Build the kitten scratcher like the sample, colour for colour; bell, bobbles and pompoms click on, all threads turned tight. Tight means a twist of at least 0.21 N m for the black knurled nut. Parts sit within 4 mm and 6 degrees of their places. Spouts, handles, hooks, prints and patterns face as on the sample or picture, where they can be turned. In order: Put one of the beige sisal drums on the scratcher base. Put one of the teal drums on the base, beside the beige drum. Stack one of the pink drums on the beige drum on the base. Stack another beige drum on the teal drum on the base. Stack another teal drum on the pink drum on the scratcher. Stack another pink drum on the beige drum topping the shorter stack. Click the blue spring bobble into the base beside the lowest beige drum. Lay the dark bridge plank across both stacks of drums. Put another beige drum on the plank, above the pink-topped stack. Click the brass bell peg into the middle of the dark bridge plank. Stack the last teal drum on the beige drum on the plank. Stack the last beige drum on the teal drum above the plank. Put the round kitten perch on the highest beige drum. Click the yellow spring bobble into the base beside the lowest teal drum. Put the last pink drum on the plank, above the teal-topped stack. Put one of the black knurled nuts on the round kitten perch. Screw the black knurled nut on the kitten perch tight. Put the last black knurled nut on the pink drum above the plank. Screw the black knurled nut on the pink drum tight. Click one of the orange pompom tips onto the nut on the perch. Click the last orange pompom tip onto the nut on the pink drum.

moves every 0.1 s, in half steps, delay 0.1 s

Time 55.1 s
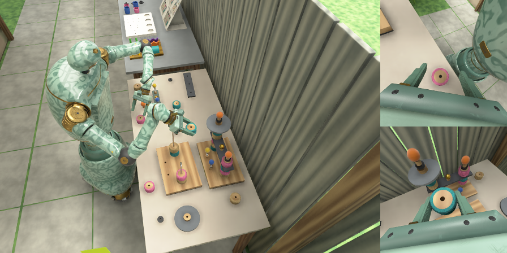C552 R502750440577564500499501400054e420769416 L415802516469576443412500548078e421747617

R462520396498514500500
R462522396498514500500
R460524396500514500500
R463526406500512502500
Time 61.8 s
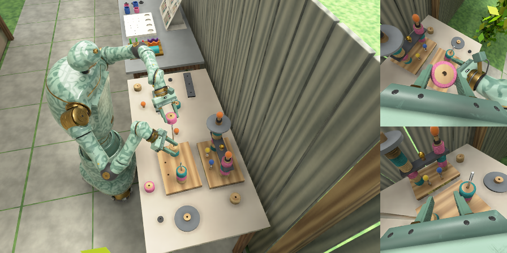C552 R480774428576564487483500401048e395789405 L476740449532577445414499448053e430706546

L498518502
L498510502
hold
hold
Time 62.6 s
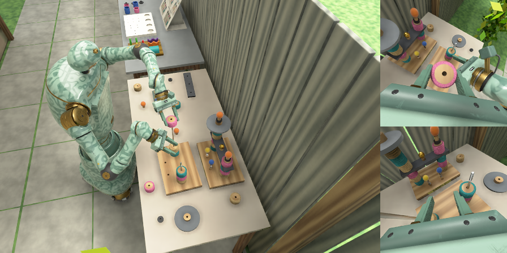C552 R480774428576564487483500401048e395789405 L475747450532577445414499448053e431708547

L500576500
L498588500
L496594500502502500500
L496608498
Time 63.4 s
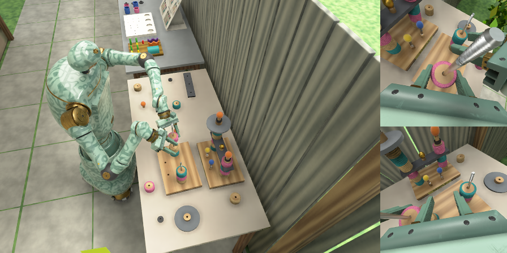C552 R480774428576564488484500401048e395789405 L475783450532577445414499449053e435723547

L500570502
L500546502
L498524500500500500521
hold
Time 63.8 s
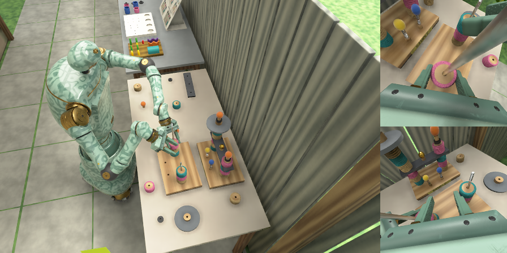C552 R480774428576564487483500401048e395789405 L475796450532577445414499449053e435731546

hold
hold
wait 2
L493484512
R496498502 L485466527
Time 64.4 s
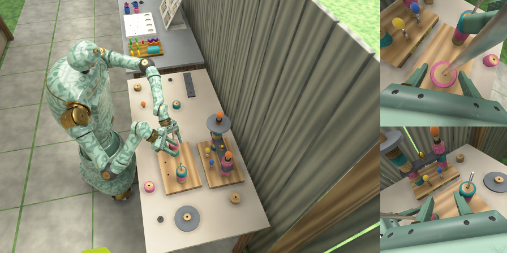C552 R480774428576564487483500401048e395789405 L475796450532577445414499449074e435732545

R479496511500496502500 L483452551502500500500e509446550
R459496526500490504500 L484452571504502502504e508442568
R447498549498484506500 L497470592508506504500
R442504571498478506500 L512496608514508505500
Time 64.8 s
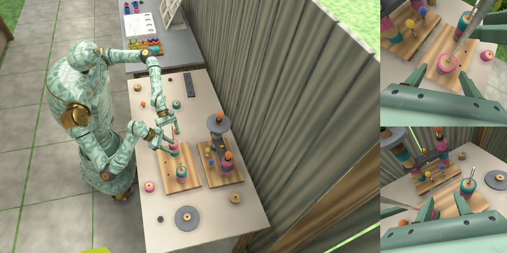C552 R475774431575565491488500401048e394789404 L472787461531578446414500450078e437722555

R453512595498474508500e511512525 L522512617516510505500
R466518606499472510500e526512541 L522514617516510507500
R476520609497472510500e533508546 L520514615516508507500
R476522609497472510500e533508548 L520514617516508507500
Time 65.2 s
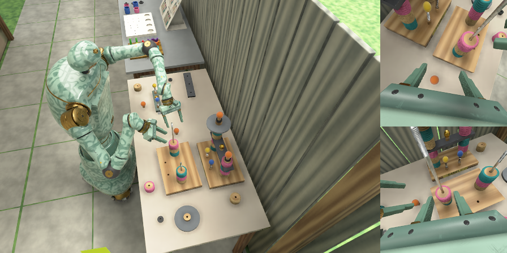C552 R466777451572569503506498400048e396791409 L476789485525585453411501455078e438721574

R474522612497472510500e533508552 L522514619516510505500
R474520612499472510500e531506554 L522514617516510505500
R474520610499472510500e527506559 L522514615516510505500
R472520610499470510500e525506563 L522514617518508507500
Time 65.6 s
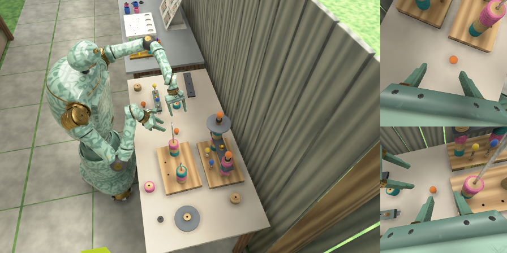C552 R461781475565575516526497404048e403793420 L480792509519590461408503462078e435722589

R472522608497470510500e521506563 L520514615518508507500
R474520608498472508500e519504565 L522512615516508505500
R474520610498472508500e516504569 L522512617516510505500
R472520610499472510500e514502571 L522512619516508505500
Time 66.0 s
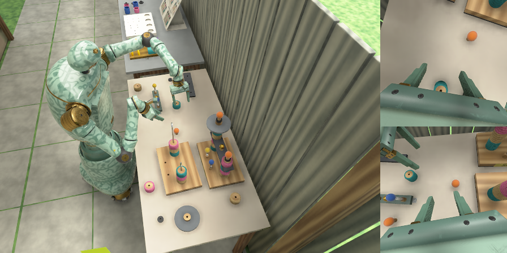C552 R455786497555579526546498411048e407794433 L485795533513595471405503468078e432724600

R472518610497472510500e512496571 L522512617516508505500
R474514608496472508500e512492571 L520512615516508505500
R476510607498474506500e512488573 L520512615516510505500
R478506607496474506500e512484575 L522512615518510505500
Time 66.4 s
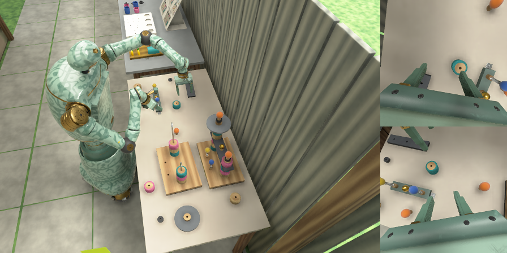C552 R450790520544584534563499422048e410793449 L489797558507598481403502475078e428726608

R482502605496476506500e510478576 L524510615518508505500
R483500595496478506500e508476570 L522510613516508505500
R488500571498484504500 L520510611516508505500
R492498546500490502500 L520508603514508505500
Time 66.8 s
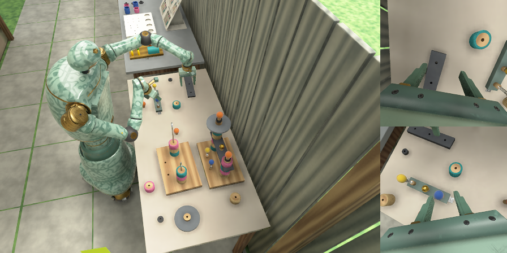C552 R446791542533587537575500434048e412789465 L494800582502600492402500482078e426728611

R497498520 L516506575512506503500
R498498504500498500500 L511504548
L505500522506500500500
hold
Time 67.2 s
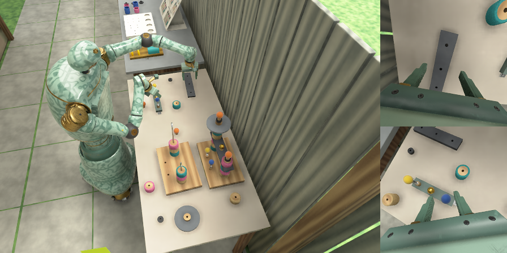C552 R445791546532587538577500436048e412787469 L496801597499600499401499485078e427732611

L500498500
hold
hold
hold
R500530496
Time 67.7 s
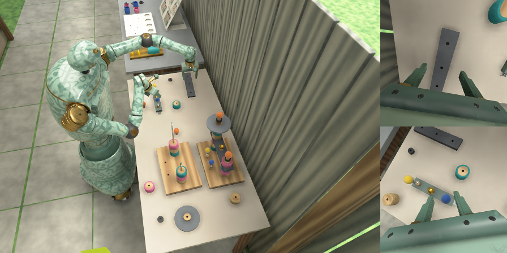C552 R445791546532587538577500436048e413787469 L497801597499600500401499485078e427732610

R502560494
R502578496
R500580498502500500500
R498576500
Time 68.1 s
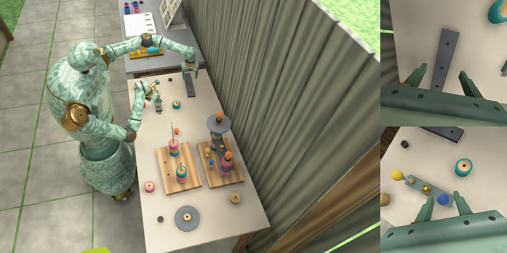C552 R446804545532587538577500436048e409791465 L497801597499600500401499485078e427732610

R498568498
R498548500
R500530498
R498512500
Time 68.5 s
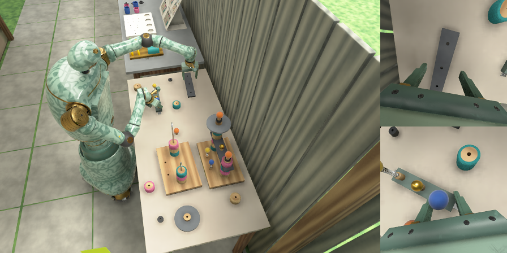C552 R446816545532587539577500436048e406796461 L497801597499600500401499485078e427732610

R498502500
hold
R500498500500500500460
hold
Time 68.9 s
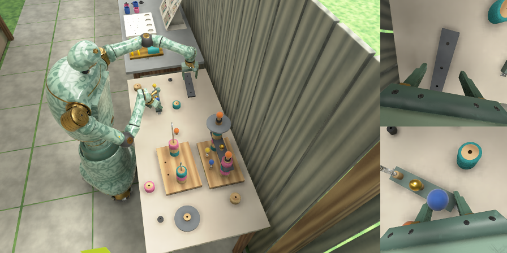C552 R445818545532587539577500436048e405796460 L497801597499600500401499485078e427732610

hold
hold
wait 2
R498488500
R498474498
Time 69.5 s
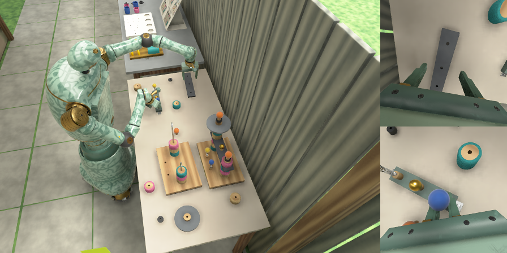C552 R446817545532587539577500436018e405796461 L497801597499600500401499485078e427732610

R499458490
R501452478
R501462448
R504478418
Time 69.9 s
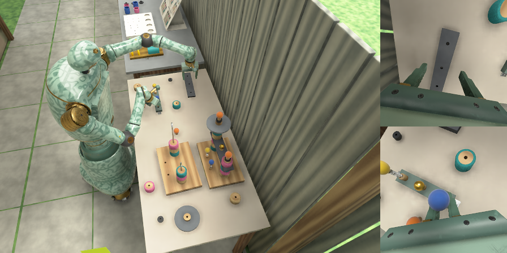C552 R446810543532587539577500436018e407795461 L497801597499600500401499485078e427732610

R504490396
R504496390
R504498388
R504500386
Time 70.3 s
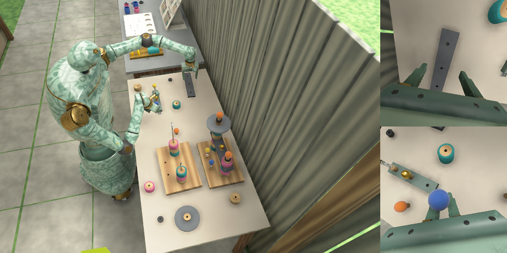C552 R447807523532586539577500436018e406797445 L497801597499600500401499485078e427732610

R504500386e471498403
R504500386e465494406
R508498387e463488408
R512498387e461482410
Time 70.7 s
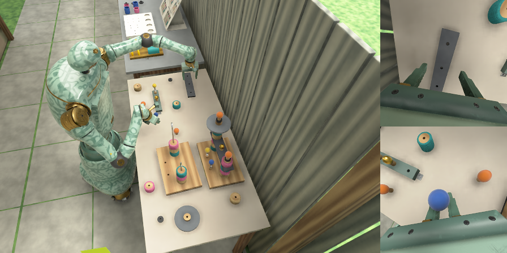C552 R448806500532586539577500436018e400797424 L497801597499600500401499485078e427732610

R516498389e459478416
R520498391e458476424
R524498391e458474432
R528498390e463472440
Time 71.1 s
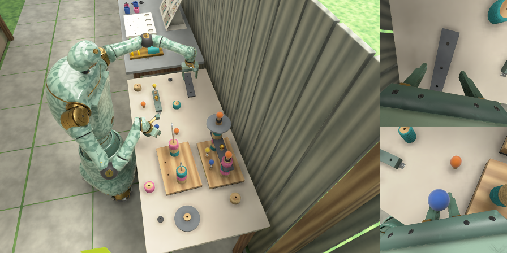C552 R451805476532586539577500436018e392792407 L497801597499600500401499485078e427732610

R530496392e467472450
R530496394e470474458
R530496392e474474461
R532498392e480476467
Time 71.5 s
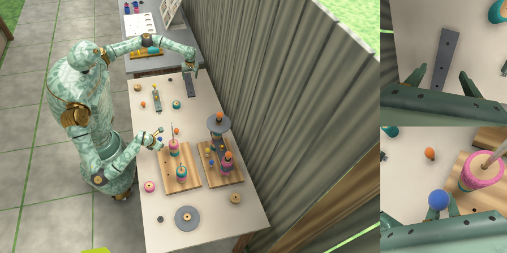C552 R458805453532586539577500436018e385786395 L497801597499600500401499485078e427731610

R532496392e487476473
R532496392e491478478
R530496392e497478482
R529500400e503482488
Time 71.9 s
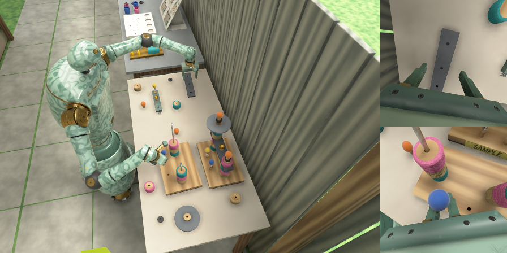C552 R465804431532586539577500436018e382781389 L497801597499600500401499485078e427732610

R520508429e502494496
R510518465
R503516488
hold
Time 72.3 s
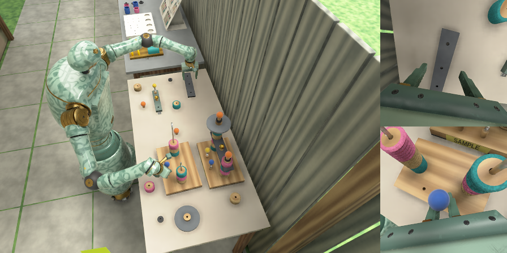C552 R469806415532586539577500436018e382780388 L497801597499600500401499485078e427732610

hold
hold
R498512502
R496526502498500498500
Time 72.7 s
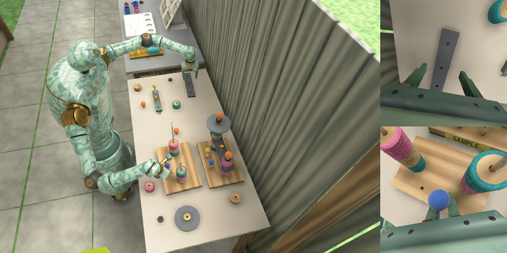C552 R469807415532586539577500436018e382780389 L497801597499600500401499485078e427732610

R498526502
R498518502
R500510500
R498506500
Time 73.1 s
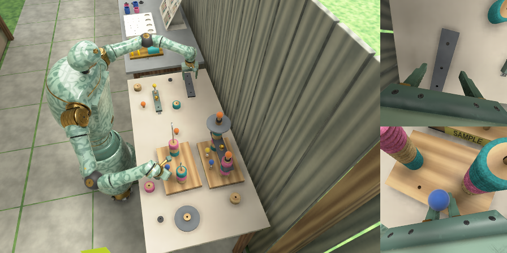C552 R469812415533586538577499436018e381782390 L497801597499600500401499485078e427732610

R498502500
hold
R500500500
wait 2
R498500500
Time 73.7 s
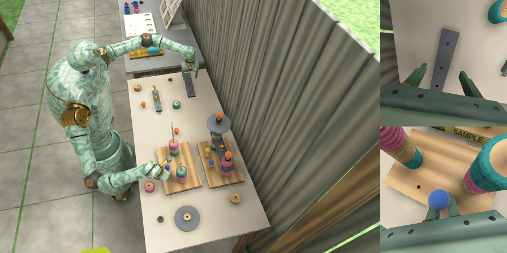C552 R469812415533586538577499436018e381783390 L497801597499600500401499485078e427732610

R498504500
R500508500
R500512500
R498514500
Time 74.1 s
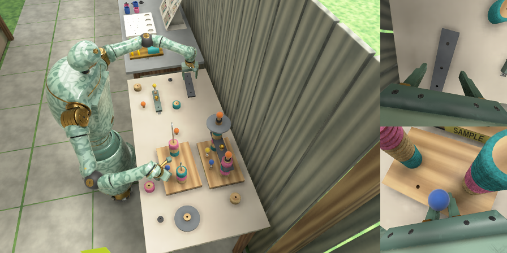C552 R469814415533586538577499436018e381783391 L497801597499600500401499485078e427732610

R498516500
R498522500
R500526500
R500528500
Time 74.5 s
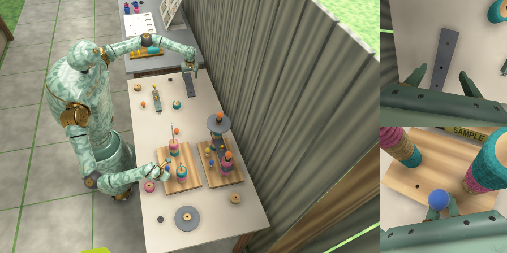C552 R469814415534586539577498436018e380784391 L496801597499600500401499485078e427732610

R500530500
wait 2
R500526500
R500522500
R500512500
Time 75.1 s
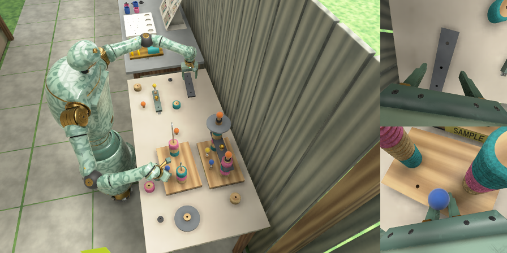C552 R469814415534585539577499436018e380784391 L496801597499600500401499485078e427732610

R500504500
R500498500
R500496500
R500494500
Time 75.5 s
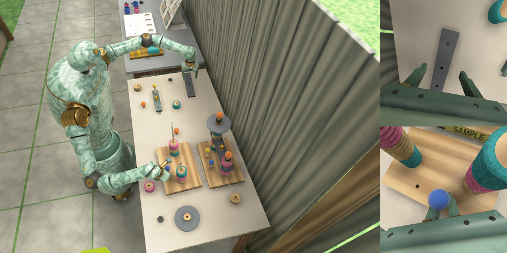C552 R469814415533586539577499436018e380783390 L497801597499600500401499485078e427732610

hold
R500494500500500500500
hold
R498498500
hold
hold
L498500500
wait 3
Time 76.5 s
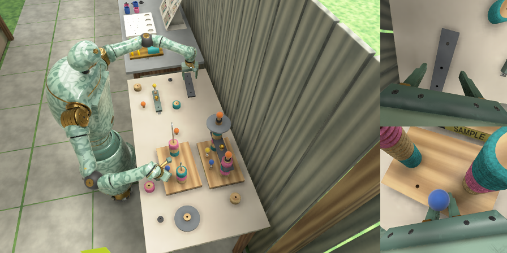C552 R469814415533586538577499436018e380783390 L497801597499600500401499485078e427732610

hold
R498498500500500500526 L498504500
R500496500 L498526500
R500494500 L498550500500502498500
L498566500
L498572500
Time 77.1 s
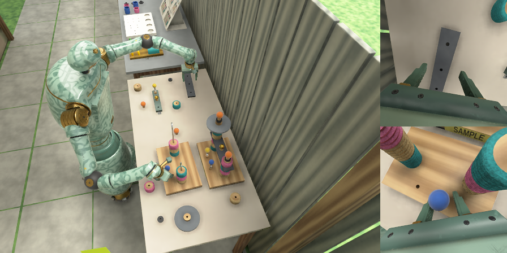C552 R469814415533586538577499436044e381783390 L496807597499600500401499485078e427734610

L500568498
L500556498
L500538500500500500500
L498524502
